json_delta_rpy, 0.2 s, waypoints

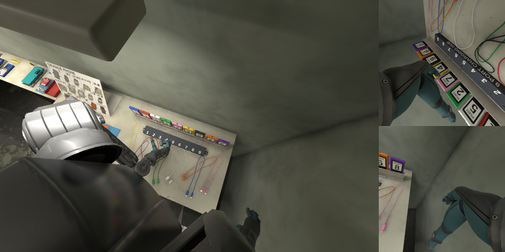R 251 -266 257, -1 0 -100, 100 0 -1, 96, tips 15 -12 123, 21 106 124, 4 106 125, -13 107 122. L 161 275 190, 41 81 -41, -75 56 36, 72, tips 15 12 123, 16 -106 124, 6 -44 74, -10 -41 66. Base. Camera 191 42 968, 19 25 -95, 80 -59 0

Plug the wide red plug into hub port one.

{"right": {"position": {"x": 0.0, "y": 0.2, "z": 0.0}}, "left": {"position": {"x": -7.1, "y": 25.9, "z": 7.3}, "rotation": {"roll": 6.7, "pitch": -3.5, "yaw": -6.2}, "thumb": {"thumb_x": -0.1, "thumb_y": -0.3, "thumb_z": 0.1}, "index": {"index_x": 0.2, "index_y": -0.2, "index_z": 0.4}, "middle": {"middle_x": -0.1, "middle_y": 0.3, "middle_z": 0.7}, "ring": {"ring_x": 0.0, "ring_y": 0.0, "ring_z": -0.1}}}
